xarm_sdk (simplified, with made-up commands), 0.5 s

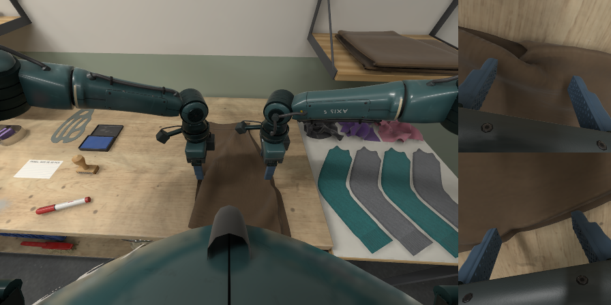R 456 -114 727, 0 0 -100, 100 1 0, 80. L 455 84 729, 0 1 -100, 100 -1 0, 80. Base. Head 0 49. Camera 107 0 1184, 65 0 -76, 0 -100 0
right.set_servo_cartesian([455.8, -113.6, 726.7, 180.0, 0.2, 90.5])
right.set_gripper_position(615)
left.set_servo_cartesian([455.2, 84.5, 728.7, -179.8, -0.6, 89.3])
left.set_gripper_position(619)
base.move(0.0, 0.0, 0.0)
head.move(0.0, 49.2)

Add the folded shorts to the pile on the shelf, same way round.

right.set_servo_cartesian([451.6, -110.7, 686.6, 180.3, 0.3, 86.4])
left.set_servo_cartesian([464.9, 75.4, 686.5, -179.7, -0.6, 85.0])
base.move(0.0, 0.2, 0.0)
